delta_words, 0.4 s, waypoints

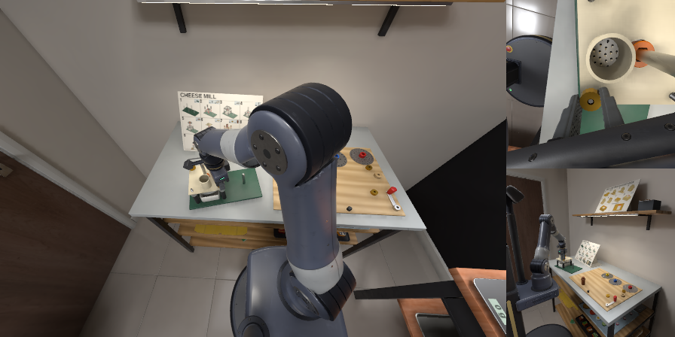R -128 558 364, 0 100 0, -48 0 88, 27. Base. Camera 679, 0 78 62, 100 0 0

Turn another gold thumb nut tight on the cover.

R right 1 cw 51 close 10 B500500500
